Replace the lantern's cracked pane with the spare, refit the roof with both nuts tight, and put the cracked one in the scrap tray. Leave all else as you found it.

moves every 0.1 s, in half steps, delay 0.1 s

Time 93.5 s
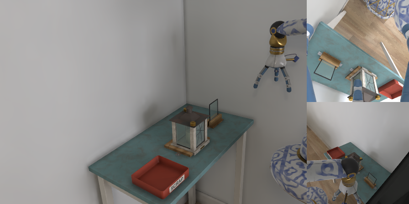C524 R631624561500600500449500414142t500418647i571541647m429541647e667553489

hold
R500494500
R500480500e500482500
R500464500e500464500
R500454500e500456500
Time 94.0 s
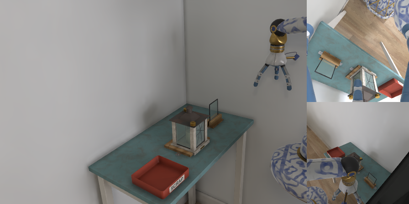C524 R631621561500600500449500414142t500418647i571541647m429541647e667551489

R500452500e500458500
R500454500e500458500
R500460500e500460500
R500468500e498460501
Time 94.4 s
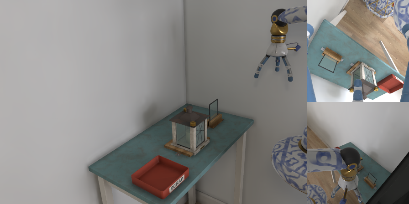C524 R631611561500600500449500414142t500418647i571541647m429541647e667542488

R500482500e498470501
hold
hold
hold
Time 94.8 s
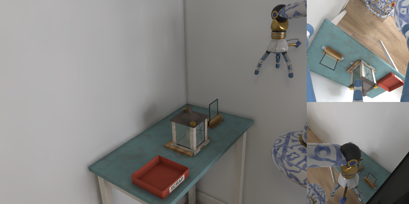C524 R631608561500600500449500414142t500418647i571541647m429541647e667536489

hold
hold
B503504497
B510514490
B519525482
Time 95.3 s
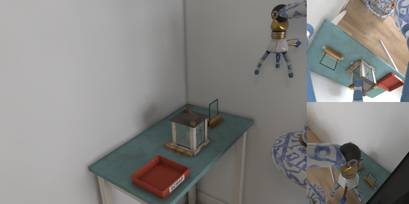C524 R630608561500600500449500414142t500418647i571541647m429541647e664536487

B527535475
B532541470
B534543469
B534543469
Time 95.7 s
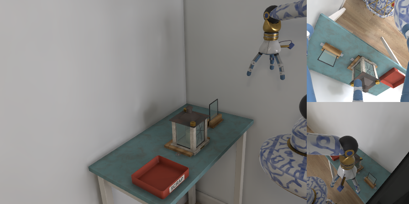C524 R618608556500600500442500419142t500418647i571541647m429541647e644536480

B530538472
B524531478
B515520486
hold
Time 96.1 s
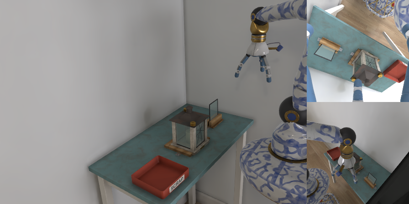C524 R605608553500600500436500423142t500418647i571541647m429541647e630536476

hold
hold
hold
hold
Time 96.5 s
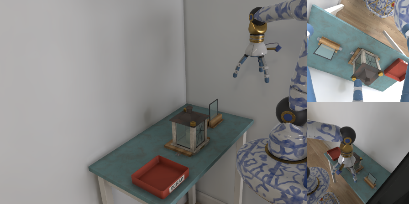C524 R605608552500600500436500424142t500418647i571541647m429541647e628536475

hold
R489500497500514500500t500503500i497499500m503498500
R476500493500532500500t500509500i492496500m507496500
R463502489500548500500t500512500i490494500m510494500
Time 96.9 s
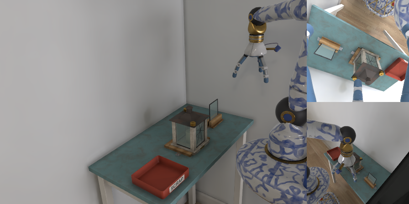C524 R603608552500600500432500426142t500419647i570541647m430540647e627536475

R454502487500560500500t500511500i491494500m509495500
R450500485500566500500t500508500i491494500m509495500
R447500485499568501500t500506500i491495500m509495500
R447502485499568501500t500505500i491495500m509495500
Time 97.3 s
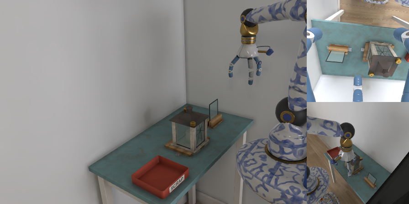C524 R594608549501600501408501462120t500432647i559534647m441534647e625536475

R447502485500568500500t500505500i491495500m509495500
R447502485501568501500t500506500i491495500m509495500
R447502485500570503500t500507500i490495500m509494500
R449502484499568501500t500508500i490494500m510494500
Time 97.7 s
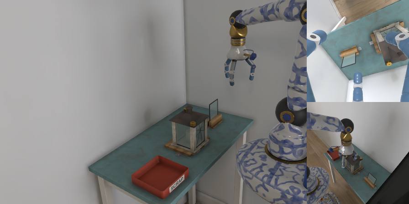C524 R582608546501600501401501513099t500439647i548528647m452528647e622535476

R449502484500568500500t500508500i490494500m510494500
R447502485501568501500t500508500i490494500m510494500
R449500487500568503500t500508500i489494500m511494500
R449502487499568501500t500509500i489494500m511494500
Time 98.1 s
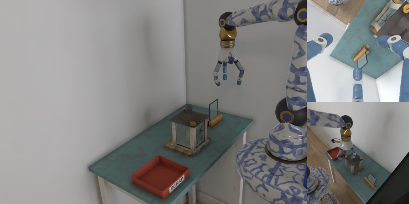C524 R571609543501600501421500561075t500448647i537521647m463521647e618535478

R449502484499568501500t500512500i489493500m511494500
R449502484501568501500t500512500i495497500m505497500
R450502485501568501500t500513499i495497499m505497499
R449502487499568501500t500513499
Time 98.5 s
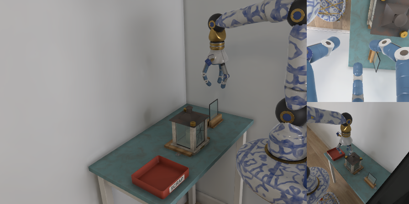C524 R558609539501600501468499595048t500463647i525514647m474515647e612535482

R447500485499570501500t500510497i485491494m515491494
R447500485500570500500t500501500i499499500m502499500
R449502484501568501500t500501500i499500500
R449504484501568501500t500514496i488493494m512493494
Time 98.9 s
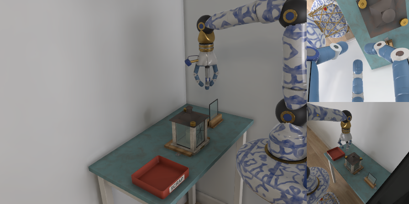C524 R547609537501600500514500599027t500473645i516509644m483510644e608535485

R450504485500568500500t500500501i504502501m497502501
R456508488499568501500t500502500i498499500m503498499
R463516489500570503500t500494503i510506504m491505504
R474526492501568501500t500498501
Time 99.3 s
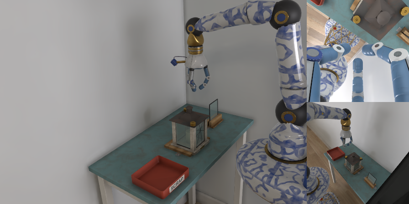C524 R536611534501600500562499579025t500476645i517509644m483510644e602536488

R483536495501568501500m495503502
R491544497500568500500
R499550499500568500500
R500552500501570501500
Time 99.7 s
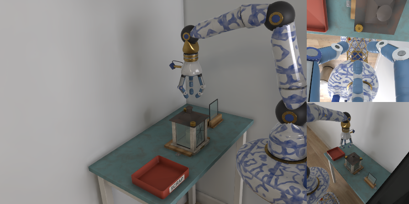C524 R532618533501600500593499537035t500474646i522513646m478512647e598537490

R500554500501570501500
R500554500500566500500
R500550500500564500500
R501538501500552500500
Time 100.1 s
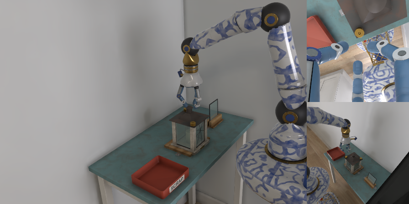C524 R532632533501600500598499479035t500474647i522513646m478513647e594539492

R501530499500540500500
R501526499501530501500e480504483
R500520500501522501500e473504468
R499510499500516500500e475504471
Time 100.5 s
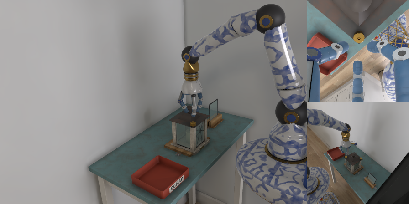C524 R532638533500600500589500454035t500474646i522513646m478513647e591539491

Re487502485
R501500501501502499500
hold
R500500500
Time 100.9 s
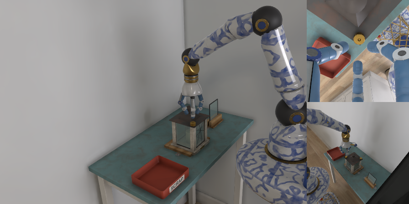C524 R532640533500600500585500447035t500474647i522513646m478513647e588540487

R500504500
R503518503
R504534504499500501500
R504544504
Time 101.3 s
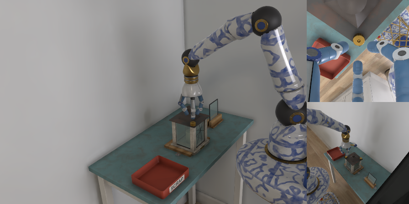C524 R532641533501600500585500447035t500474647i522513646m478513647e587540487

R503546503t500503500i498499500m503498500
R503536500t500505500i496498500m505497500
R503522500
Rt500505500i496498500m505497500
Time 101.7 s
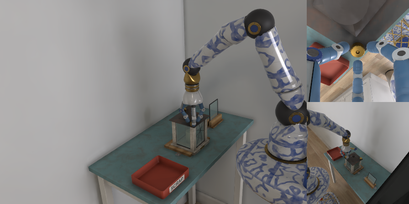C524 R533651533500600500585499447029t500478647i520512646m481511647e582542489

R500502500t500505500i496498500m505497500
Rt500505500i496498500m505497500
Rt500499500i496497500m503499500
Ri496497500m500500499
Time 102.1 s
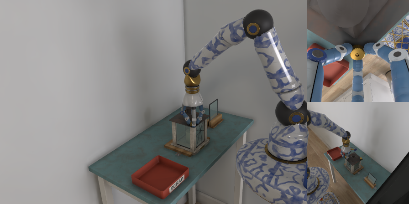C524 R533652533500600500585500447021t500481647i517510646m484509647e582542489

Rt500502499i500499500m502498499
Rt500512496i490495495m513493494
Rt500518492i483490489m521488488
R500500500500490500500i481489488m521488487
R500498500500446500500
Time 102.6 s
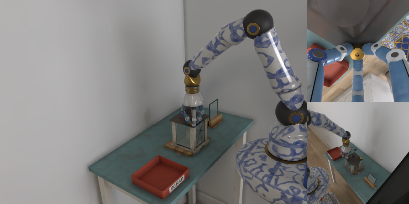C524 R533652533500600500585500447018t500482647i514508646m486509647e582542489

R500498500500404500500
R500498500500388500500t500517492m521487487
R500498500499384501500t500519490i479488486m523485484
R500498500499386501500t500521489i477486484m526484482
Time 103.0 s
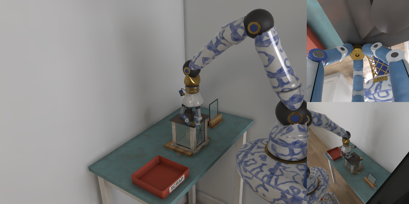C524 R533652534501600500600499506017t500483646i514508646m486509647e583542491

R500498500499384501500t500521488i476486483m527483480
R501498499500386500500
R501498499501384501500
R501498499499384501500
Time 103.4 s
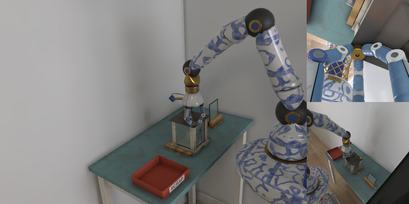C524 R533652534500600500550500587016t500483646i514508646m487509647e586542494

R501498499499384501500
R500498500499384501500
R500498500500384500500
R500498500500386500500
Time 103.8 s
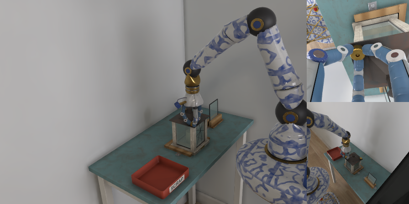C524 R533652533500600500475500597016t500483646i514508646m487509647e587542496

R500498500499386501500
R500498500499384501500
R500498500500386500500
R500498500500384500500
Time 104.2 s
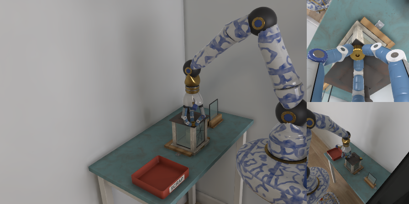C524 R533652533500600500409500542016t500483646i514508646m487509647e589542499

R500498500500384500500
R500498500499384501500
R500498500499386501500
R500498500500384500500
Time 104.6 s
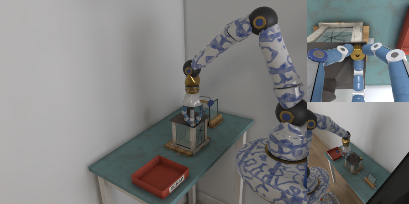C524 R533652533500600500410500457016t500483646i514508646m487509647e590542501

R500498500500384500500
R500498500500384500500
R500498500500384500500
R500498500499386501500
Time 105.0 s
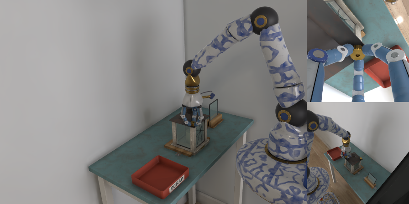C524 R533652533500600500487500401016t500483646i514508646m487509647e593542505

R500498500499384501500t500515493i483490490m519487488
R500498500501384501500t500504498i495497497m506496497
R500498500501396501500t500499500i501500500m499500500
R500498500500440500500t500499500i501500500m499501500
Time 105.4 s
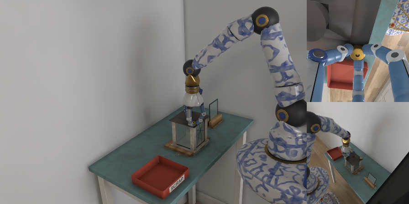C524 R533652533500600500560500420017t500483646i514509646m486509647e594543508

R499498501500480500500t500498500i501501500m499501500
Rt500498500i502501500m499501500
Rt500495499i504502499m495502499
Rt500497500i504502500
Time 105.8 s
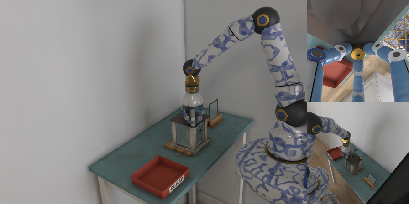C524 R533652533500600500580500440023t500480646i516510646m484511647e595543509

R501498499500516500500i503501500
R501494499500560500500m498500500
R501490499500598500500t500499500
R500492500499612499500
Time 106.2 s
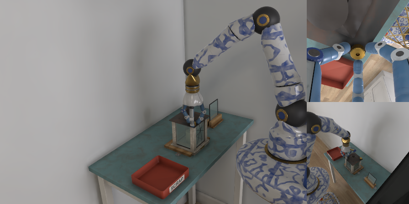C524 R533651533500600500566500425030t500477646i520512646m480512646e595542507

R500494500499614499500
R500498500500614500500
R500500500501616499500
R500500500500616497500
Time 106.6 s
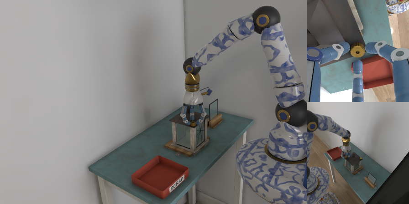C524 R533650533500600500485500401031t500476646i520511646m479512646e593542503

R500500500499614499500
R500500500500616500500
R500498500501616499500
R500498500500616500500
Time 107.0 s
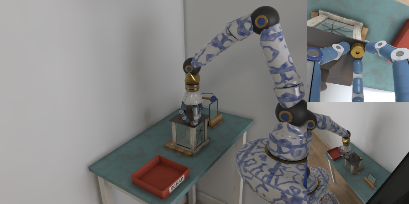C524 R533650533500600500409500459031t500476646i520511646m479512646e591541500

R500500500500616500500
R501500501500614500500
R500500500500616500500
R500500500499616499500
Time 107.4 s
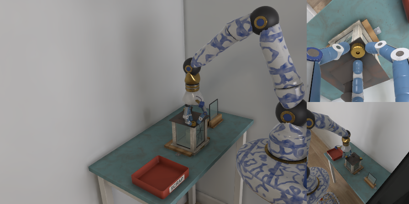C524 R533650533500600500406500534031t500476646i520511646m479512646e590541498

R500500500499614499500
R500500500501614499500
R500498500501616499500
R501498501500616500500
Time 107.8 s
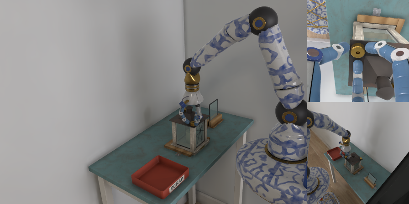C524 R533650533500600500467500595031t500476646i520511646m479512646e588541496

R501500501500614500500
R500500500501616499500
R500500500501616499500
R500502500500616500500
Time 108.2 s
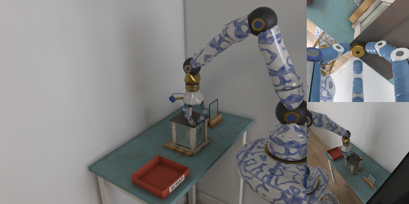C524 R533650533500600500562500579031t500476646i520511646m479512646e586541493

R500506500500614500500
R500508500501616499500
R500510500501616499500t500503500i498499500m503498500
R500506500500616500500t500504500i497498500m504498500
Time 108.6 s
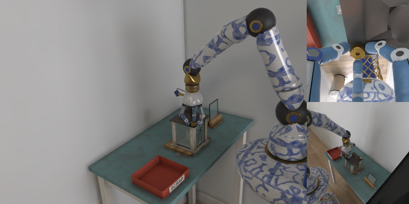C524 R533651533500600500600500502031t500476646i520511646m479512646e584542491

R500500500500586500500t500504500m504498500
R500498500500498500500t500504500i497498500m504498500
R500500500500418500500t500504500i497498500m504498500
R500500500500388500500t500504500i497498500m504498500
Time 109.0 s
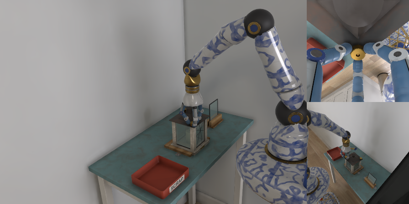C524 R533652533500600500594500466023t500481646i517510646m483510647e583542490

R500500500500384500500t500499500i496498500m500500499
R501500499500384500500t500503498i496498498m506497497
R500498500499384501500t500508496i490493494m512494494
R500498500499386501500t500514494i485490491m517491491
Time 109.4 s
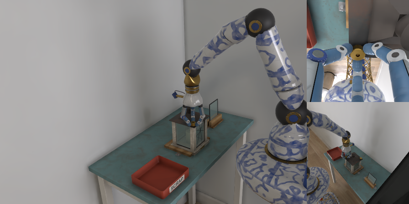C524 R533652533500600500587499549021t500481647i515510647m484509647e585542493

R500498500499386501500
R500498500499386501500
R500498500500384500500i486490491
R500498500501384501500
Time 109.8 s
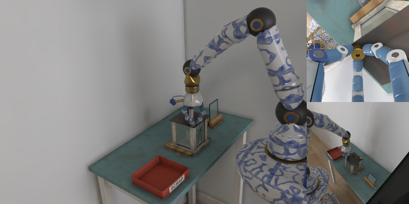C524 R533652533500600500518500598018t500483646i514509646m485508646e587542495

R500498500499384501500i487489491
R500498500499384501500
R500498500500384500500
R501498499500384500500
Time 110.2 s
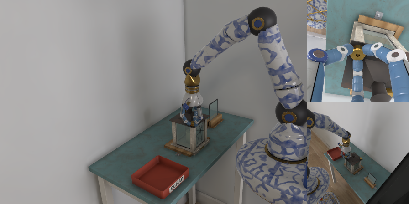C524 R533652533500600500435500576018t500483646i514509646m485508646e588542498

R500498500499386501500
R500498500499386501500
R501498499500386500500
R501498499500384500500
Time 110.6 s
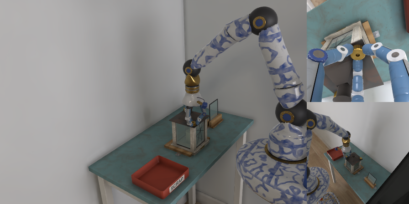C524 R533652533500600500401500487018t500483646i514509646m485508646e590542501

R500498500500384500500
R500498500499384501500
R501498499499384501500
R501498499500384500500
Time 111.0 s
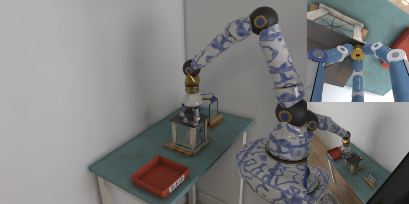C524 R533652533500600500438500421018t500483646i514508646m485508646e591542503

R500498500500386500500
R500498500499384501500
R500498500499384501500t500508496i491493495m510494495
R500498500500384503500t500502499i498498499m502498499
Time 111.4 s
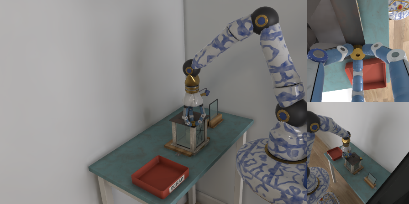C524 R533652533500600500522500402018t500483646i514508646m485508646e593542506

R500498500501398501500t500499500i501500500m499500500
R500498500500444500500t500498500i501500500m499501500
Rt500498500i501501500m499501500
Rt500498500i502501500m498501500
